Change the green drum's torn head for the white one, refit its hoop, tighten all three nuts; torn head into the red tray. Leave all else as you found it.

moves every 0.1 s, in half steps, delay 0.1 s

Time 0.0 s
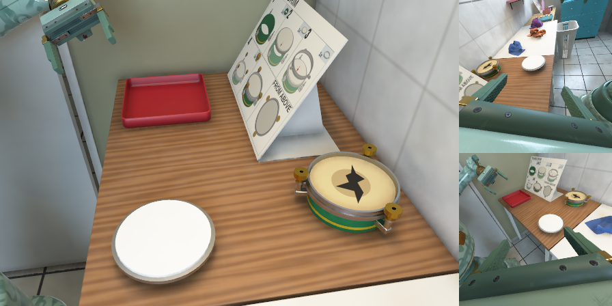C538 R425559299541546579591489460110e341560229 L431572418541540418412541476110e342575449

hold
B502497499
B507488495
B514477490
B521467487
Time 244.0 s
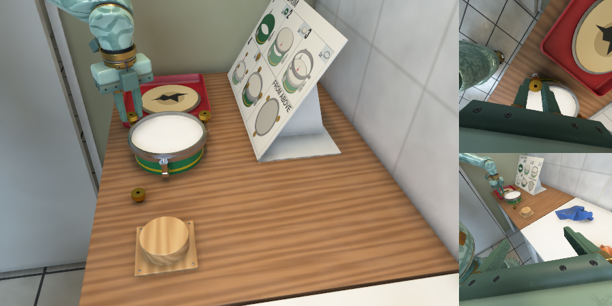C538 R449559243536546581593489465110e369561169 L447610420500600500593500537024e383522426

L500500500501606502500
L500500500500606500500
L500500500500604500500
L500500500501606502500
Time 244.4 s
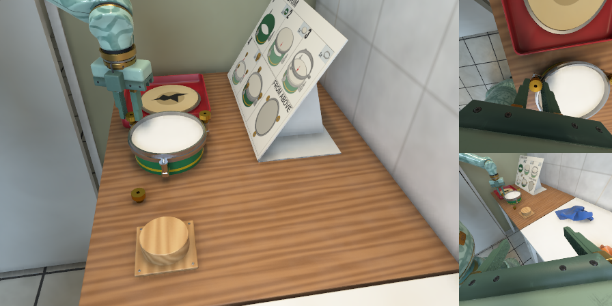C538 R449559243536546581593489465110e369561169 L447610420500600500591500459024e383521426

L500500500501606502500
L500500500501606502500
L500500500501606502500
L502500499501604502500
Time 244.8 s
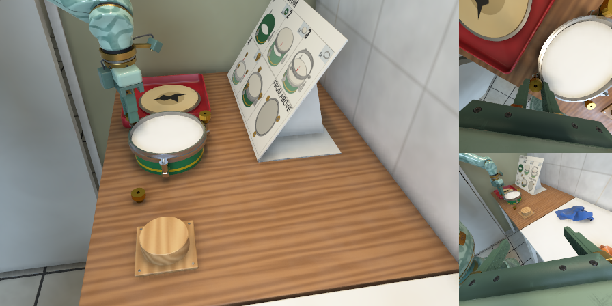C538 R449559243536546581593489465110e369561169 L447610420500600500533500406024e383521426

L502500499501606502500
L500500500500606500500
L500500500500606500500
L500500500501606502500
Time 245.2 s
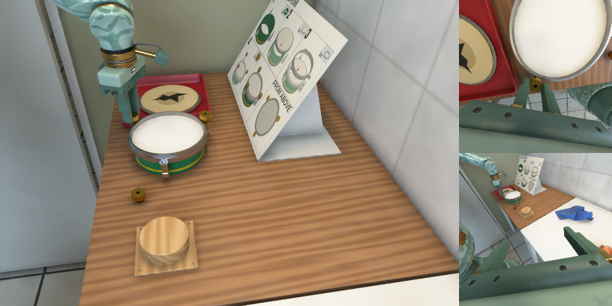C538 R449559243536546581593489465110e369561169 L447610420500600500455500411024e384521426

L500500500501606502500
L500500500500608500500
L499500498500608500500
L499500498501606502500
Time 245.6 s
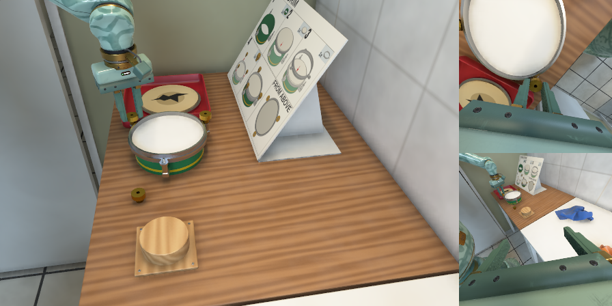C538 R449559243536546581593489465110e369561169 L447610420500600500404500471024e384520426

L500500500501606502500
L500500500501606502500
L500500500501606502500
L500500500501606502500
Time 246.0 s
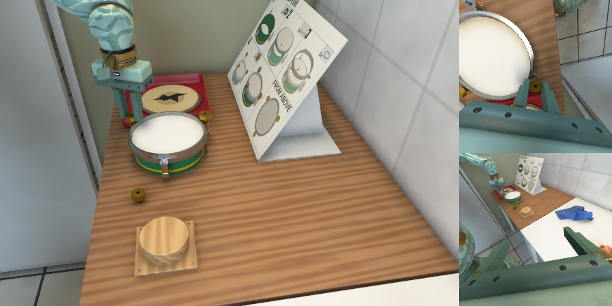C538 R449559243536546581593489465110e369561169 L447610420500600500413500549024e384520426

L498500501501582502500
L498500501501538502500
hold
hold
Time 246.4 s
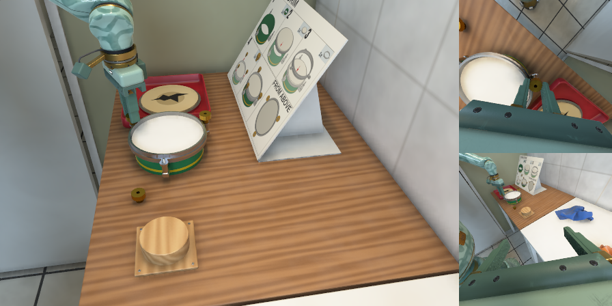C538 R449559243536546581593489465110e369561169 L447610420500600500445501583024e384520426

hold
hold
L498500501501500502512
hold
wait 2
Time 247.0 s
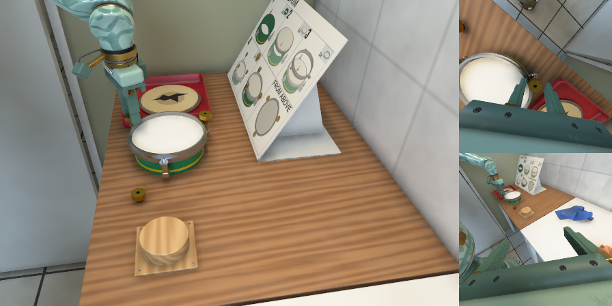C538 R449559243536546581593489465110e369561169 L447610420500600500445500583036e384520426

L499498498500476500500
L499498498499434498500
L500500500500404497500
L500500500500396500500
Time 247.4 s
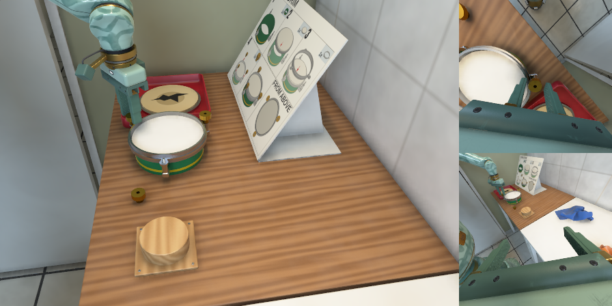C538 R449559243536546581593489465110e369561169 L447610420500600500420500560036e384520426

L500500500500396500500
L500500500499396498500
L500498500499394498500
L498498501499394498500
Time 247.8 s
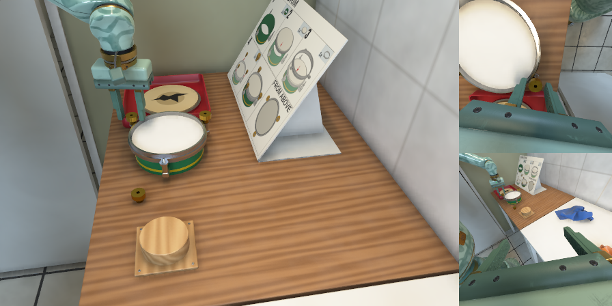C538 R449559243536546581593489465110e369561169 L447610420500600500401500485036e384521426

L499500498500396497500
L500500500502392499500
L500498500500396500500
L500498500499396498500
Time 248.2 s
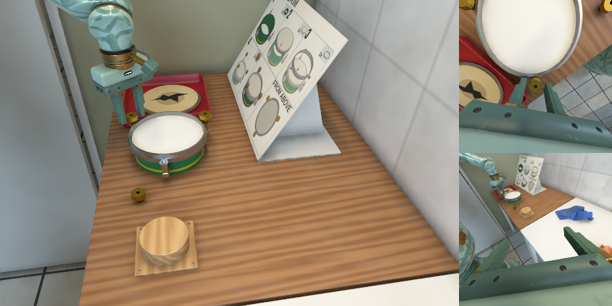C538 R449559243536546581593489465110e369561169 L447610420500600501443500418036e384521426

L499500498499394498500
L497500500499394498500
L498500501499396498500
L500498500499394498500
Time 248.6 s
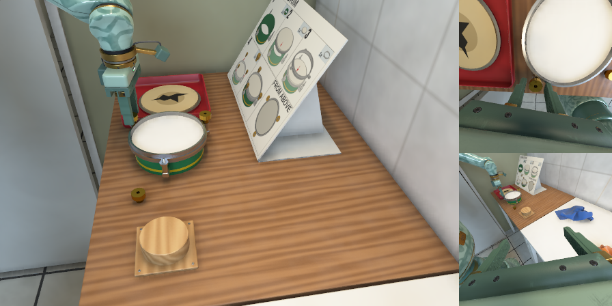C538 R449559243536546581593489465110e369561169 L447610420500600500520500402036e383521426

L500498500500396500500
L499500498500394500500
L499500498499392498500
L500500500499396498500
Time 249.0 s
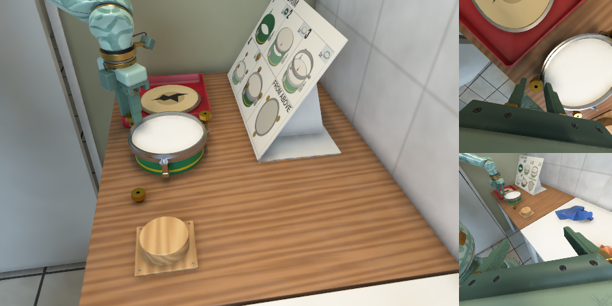C538 R449559243536546581593489465110e369561169 L447610420500600500584500446036e383521426

L498500501500396500500
L498500501500394500500
L500498500499394498500
L499500498499394498500
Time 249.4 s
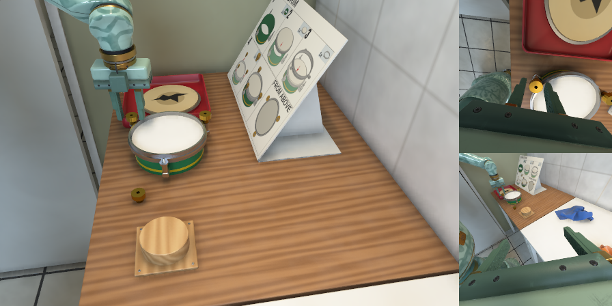C538 R449559243536546581593489465110e369561169 L447610420500600500597500523036e383522426

L499500498500394500500
L500500500500394500500
L500498500499418498500
L499498498499460498500
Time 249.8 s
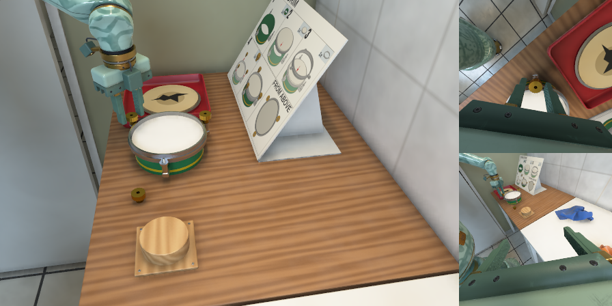C538 R449559243536546581593489465110e369561169 L447610420500600500553500585036e382522426

hold
hold
L498500501500502500479
hold
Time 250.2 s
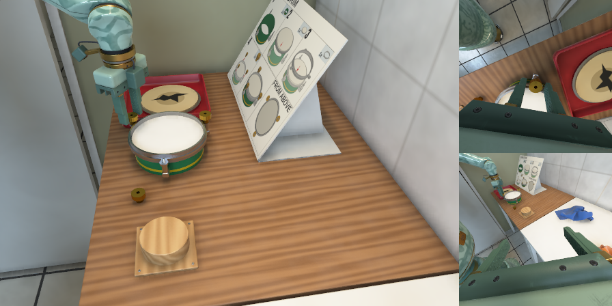C538 R449559243536546581593489465110e369561169 L447610420500600500544500590036e382522426

hold
L500500500
L500500500500506500500
L500500500501544502500
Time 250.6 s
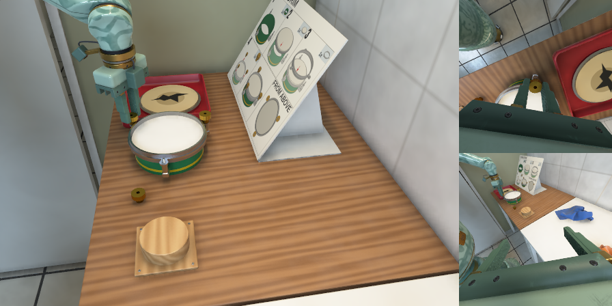C538 R449559243536546581593489465110e369561169 L447610420500600500545500589024e382522426

L500500500501584502500
L500500500501602502500
L500500500501606502500
L499500498501604502500
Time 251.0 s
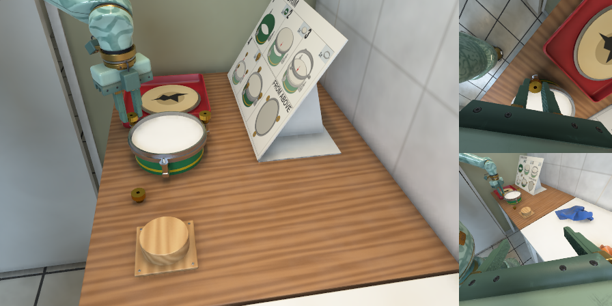C538 R449559243536546581593489465110e369561169 L447610420500600500589500545024e383522426

L499500498501604502500
L499500498501606502500
L497500500501604502500
L498500501501604502500
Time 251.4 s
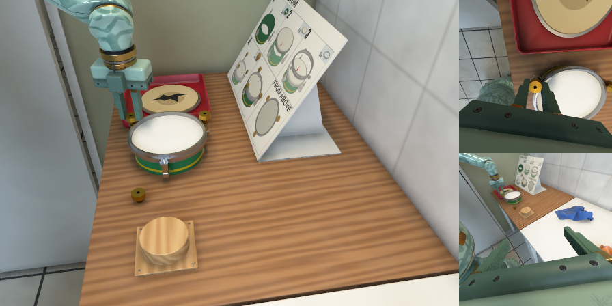C538 R449559243536546581593489465110e369561169 L447610420500600500595500467024e383521426

L498500501501606502500
L498500501501608502500
L498500501501606502500
L497500503501606502500
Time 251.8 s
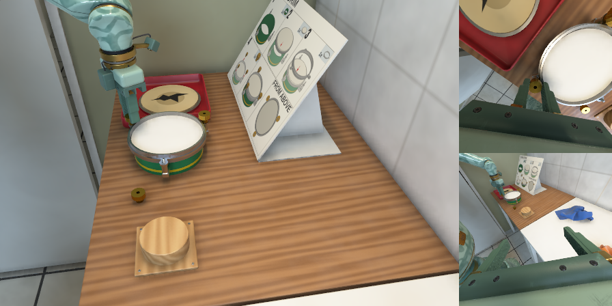C538 R449559243536546581593489465110e369561169 L447610420501600499542499409024e383521426

L497500503501604502500
L498500501503606500500
L498500501503604500500
L498500501503606500500
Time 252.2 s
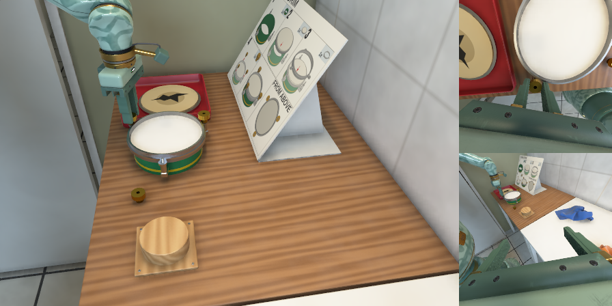C538 R449559243536546581593489465110e369561169 L447610420500600499464499407024e383521426

L500500503503606500500
L500500503503604500500
L501500502503606500500
L501500502503606500500
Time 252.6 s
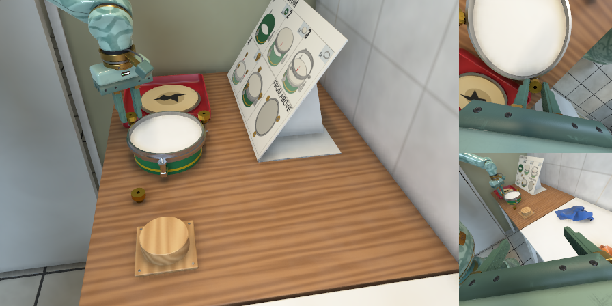C538 R449559243536546581593489465110e369561169 L447610420500600500408500461024e383520426

L500500500501606502500
L500500500501606502500
L502500499501604502500
L502500499501606502500
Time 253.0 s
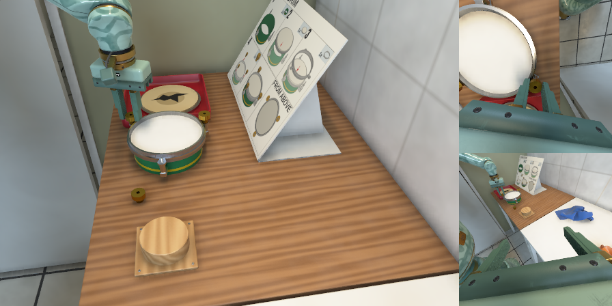C538 R449559243536546581593489465110e369561169 L446610420500600500408500540024e383520426

L502500499501600502500
L500500500501560502500
L499500498501520502500
hold
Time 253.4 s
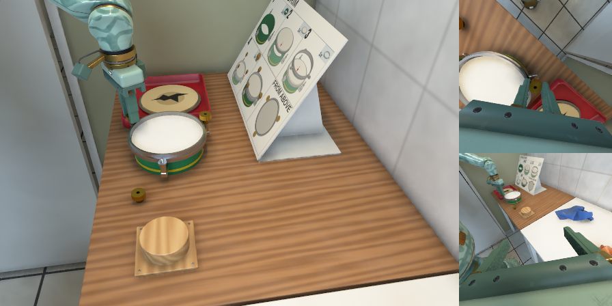C538 R449559243536546581593489465110e369561169 L447610420500600500444500583024e384520426

hold
L500500500500500500512
hold
hold
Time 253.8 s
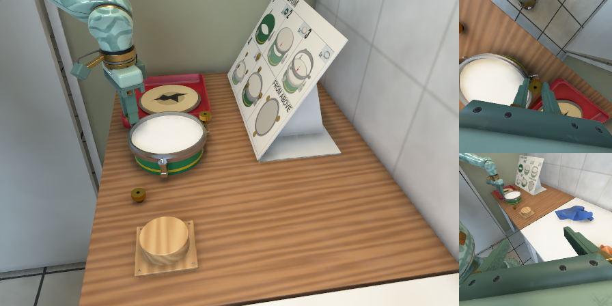C538 R449559243536546581593489465110e369561169 L447610420500600500445500584036e384520426

hold
L500496500
L499482498
L495468497500494500500
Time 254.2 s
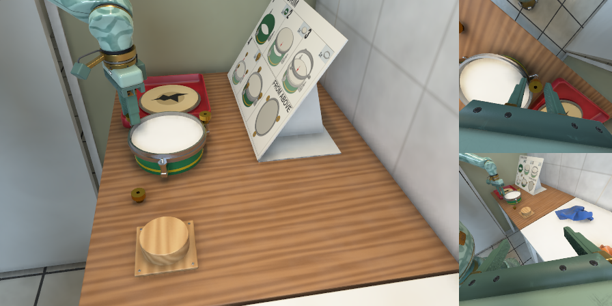C538 R449559243536546581593489465110e369561169 L447609420500600500445500584036e383519426

L479464478500466500500
L459468456499436498500
L443474443499418498500
L437480435497408500500
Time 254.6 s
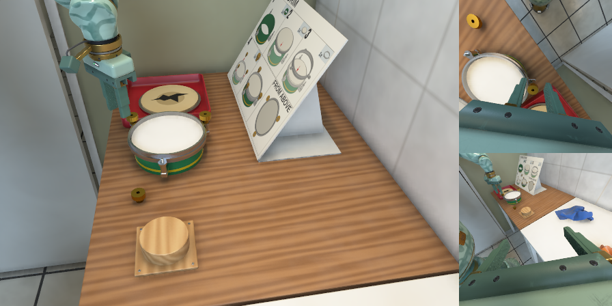C538 R449559243536546581593489465110e369561169 L439602412501600501416500554036e379508427

L434484432497406500500
L433486431497406500500e476466499
L436486431497406500500e480474498
L444486432497406500500e486484499
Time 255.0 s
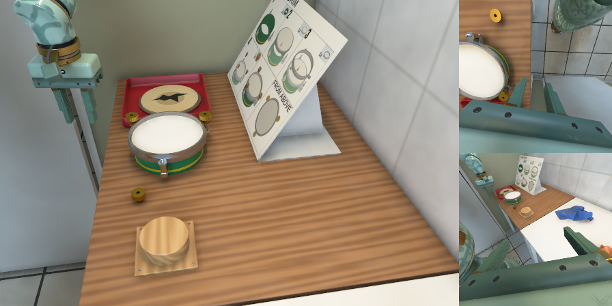C538 R449559243536546581593489465110e369561169 L425598397501600501401501486036e375500427

L478496432498406501500
L521506434498404501500
L556516449497406500500
L579520464499406498500
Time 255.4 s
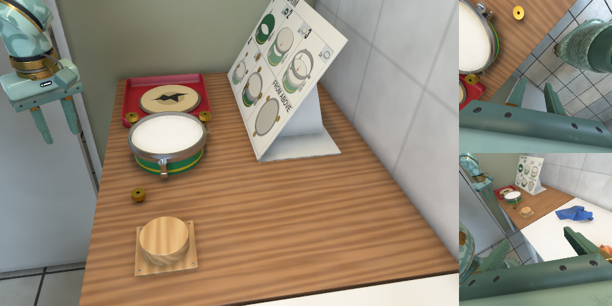C538 R449559243536546581593489465110e369561169 L427599384500600500435500424036e379511427

L587522467500406500500
L587522467500406500500
L587520467499406498500
L582520471500410497500
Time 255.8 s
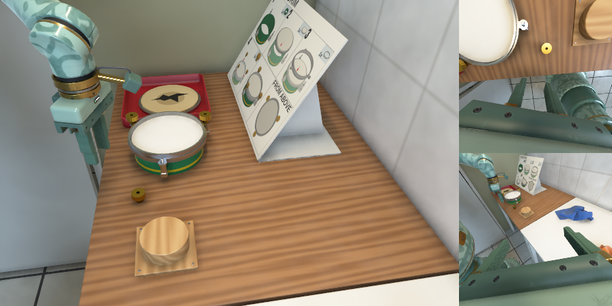C538 R449559243536546581593489465110e369561169 L446604377499600500500500400036e392531422

L569518474502424499500
L552512481502442499500
L528506490500470497500
L509502498
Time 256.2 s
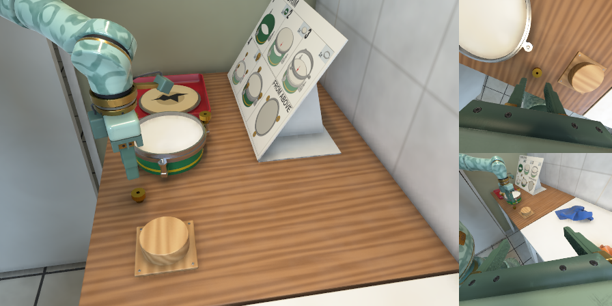C538 R449559243536546581593489465110e369561169 L458607373500600500543500410036e400541415

L498500501500500500500
L498500501500500500500
hold
hold
hold
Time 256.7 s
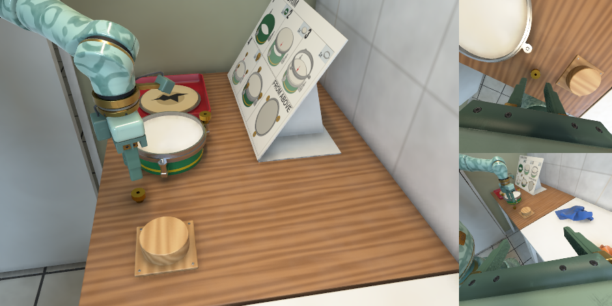C538 R449559243536546581593489465110e369561169 L458607373500600500544500410036e400541415

L500514500
L500530500
L499544498
L499548498
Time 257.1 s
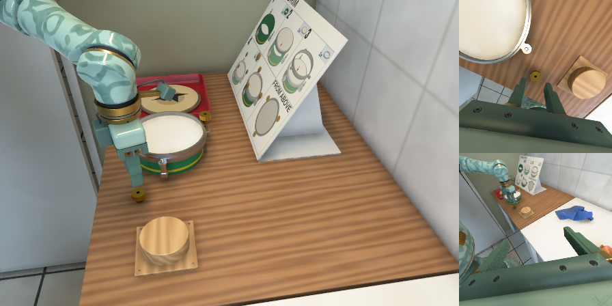C538 R449559243536546581593489465110e369561169 L458613373500600500543500410036e400543414

L499546498
L498540501
L498528501
L500516500
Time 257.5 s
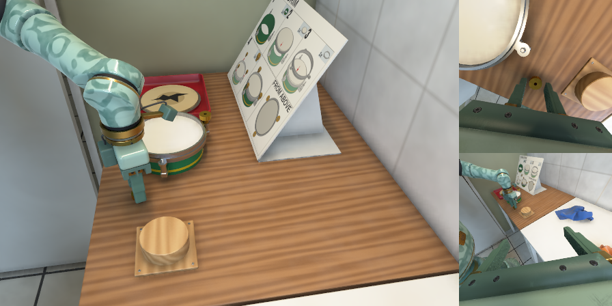C538 R449559243536546581593489465110e369561169 L458622373500600500544500410036e400548412

L500508500
hold
hold
L500498500500500500479
hold
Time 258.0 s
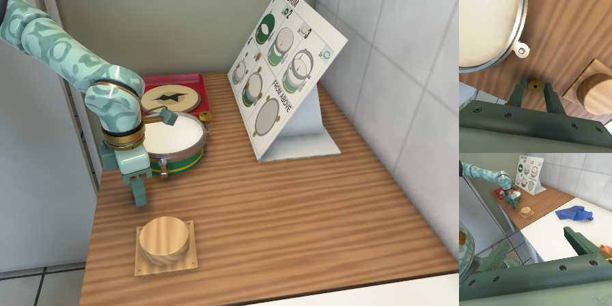C538 R449559243536546581593489465110e369561169 L458623373500600500544500410036e400548411

hold
hold
hold
L499484498
L499468498500492500500
